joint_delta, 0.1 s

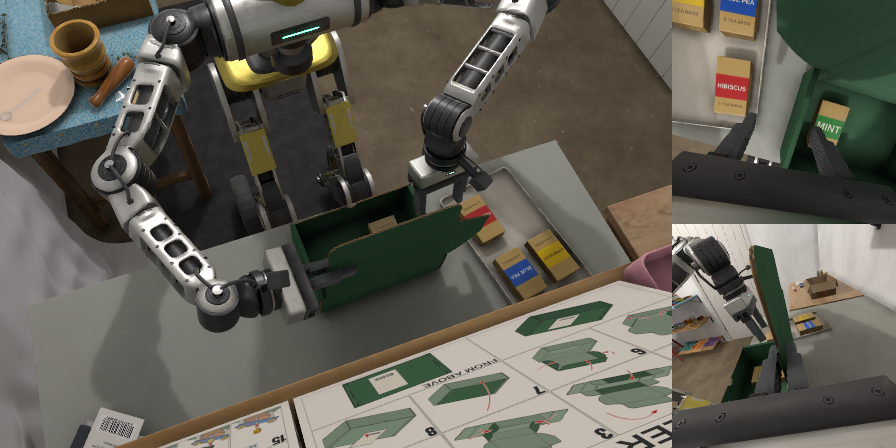R joints 87 36 -80 58 -21 72 -80, 573 -96 993, -1 98 -21, 100 1 0, 8. L joints 121 30 -115 97 -76 74 64, 493 125 909, 22 1 -97, 5 -100 0, 68. Torso joints 269. Base. Camera 859 -235 1821, -39 17 -90, 37 93 1

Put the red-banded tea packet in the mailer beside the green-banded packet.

R500500499499499500500496 L504571484519484510464500
